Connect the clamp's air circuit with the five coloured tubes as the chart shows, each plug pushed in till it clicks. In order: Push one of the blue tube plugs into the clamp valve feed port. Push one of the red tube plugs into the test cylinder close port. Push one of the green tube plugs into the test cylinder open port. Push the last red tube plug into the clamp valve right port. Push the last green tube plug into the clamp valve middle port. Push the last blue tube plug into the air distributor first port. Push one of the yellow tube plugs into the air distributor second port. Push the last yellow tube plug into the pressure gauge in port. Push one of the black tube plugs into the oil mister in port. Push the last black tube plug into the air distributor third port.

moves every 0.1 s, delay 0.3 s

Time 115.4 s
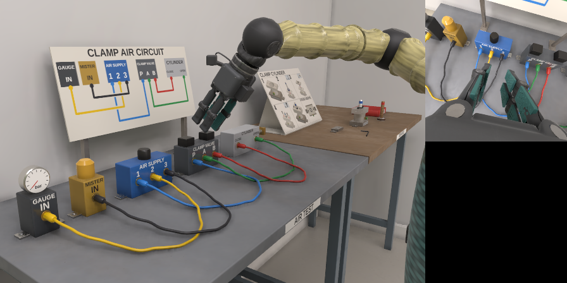C514 R501539472449582526557510582032e628499525

hold
hold
hold
hold
hold
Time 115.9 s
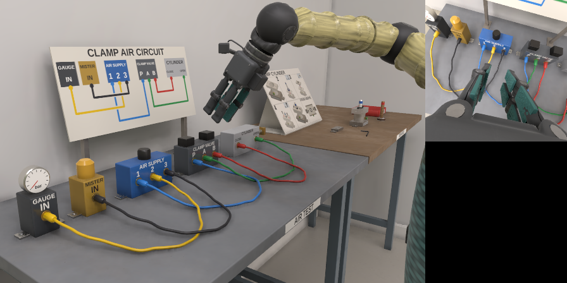C514 R505536469450583525557510581032e630497524

hold
hold
hold
hold
hold
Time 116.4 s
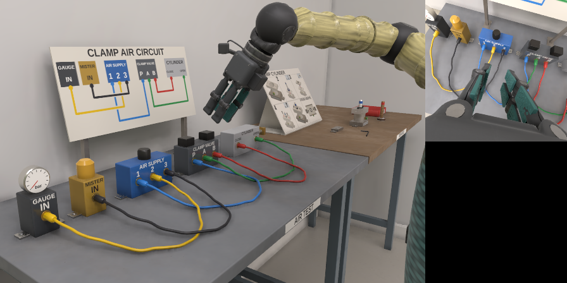C514 R505536469450583525557510581032e630497524

hold
hold
hold
hold
hold
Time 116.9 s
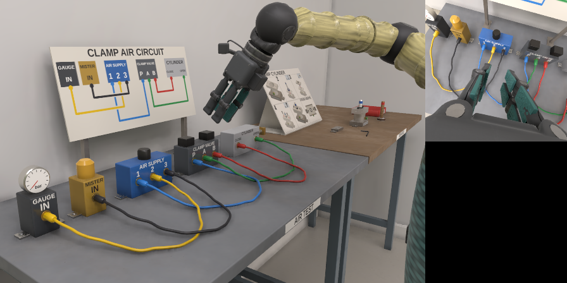C514 R505536469450583525557510581032e630497524

done
